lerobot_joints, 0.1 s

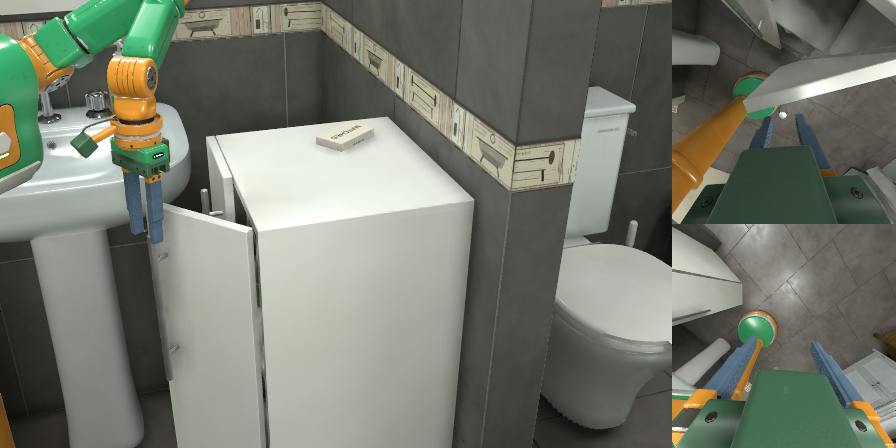R joints 149 46 -128 83 -54 104 -152, 347 -253 1098, 0 0 -100, 0 -100 0, 80. L joints -49 142 49 127 -69 61 -30, 291 127 924, -2 -4 -100, 98 -20 -1, 34. Torso joints 772. Camera 997 -604 1456, -42 78 -47, 88 47 0
{"right_j1.pos": 149.4, "right_j2.pos": 46.0, "right_j3.pos": -128.0, "right_j4.pos": 83.0, "right_j5.pos": -53.8, "right_j6.pos": 104.2, "right_j7.pos": -151.9, "right_grip.pos": 100, "left_j1.pos": -48.8, "left_j2.pos": 141.7, "left_j3.pos": 49.0, "left_j4.pos": 127.2, "left_j5.pos": -68.5, "left_j6.pos": 60.6, "left_j7.pos": -30.0, "left_grip.pos": 42, "t1.pos": 772.3}

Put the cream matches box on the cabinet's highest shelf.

{"right_j1.pos": 149.4, "right_j2.pos": 45.9, "right_j3.pos": -128.0, "right_j4.pos": 82.9, "right_j5.pos": -53.8, "right_j6.pos": 104.2, "right_j7.pos": -151.9, "right_grip.pos": 100, "left_j1.pos": -42.7, "left_j2.pos": 139.3, "left_j3.pos": 53.9, "left_j4.pos": 124.4, "left_j5.pos": -59.8, "left_j6.pos": 68.8, "left_j7.pos": -34.2, "left_grip.pos": 42, "t1.pos": 772.2}
